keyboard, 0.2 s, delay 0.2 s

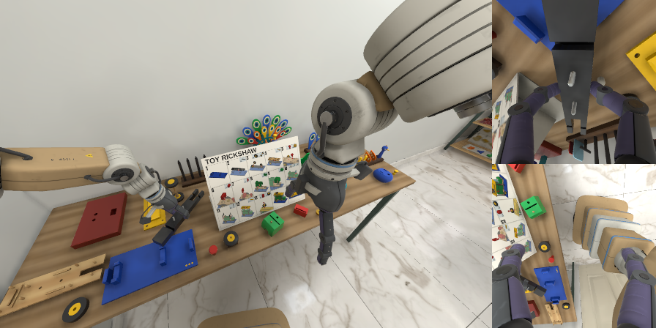R 120 312 180, -1 100 0, 21 0 -98, 126, tips 0 -74 146, 0 74 147. L -250 552 342, 18 97 14, -93 12 34, 33, tips 0 27 145, 0 -23 146. Base. Head -7 41. Camera 1402, 0 66 75, 100 0 0

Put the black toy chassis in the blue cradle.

L> a21 f2 s31 i1 e15 l2 x15
